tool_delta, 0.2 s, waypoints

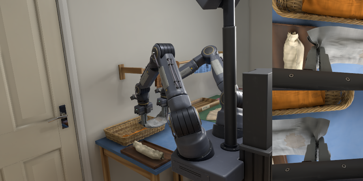R 141 481 1481, -13 99 8, 76 5 65, 4. L 6 480 1366, -3 99 15, 76 -7 65, 5. Base. Camera 631, -2 20 98, 100 9 0

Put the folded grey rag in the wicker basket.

R505500501499500500498 L505500500500500500499 B500500500
